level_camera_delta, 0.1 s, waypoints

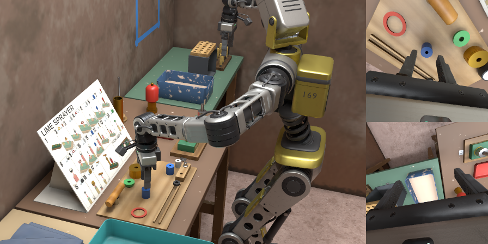R 215 741 2066, 0 100 0, -30 0 -95, 110. L -86 949 1373, 0 100 0, -24 0 97, 42. Base. Camera 1021, 2 47 88, 100 -4 0

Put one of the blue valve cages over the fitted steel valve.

R500500500 L501529501500500500500 B500500500
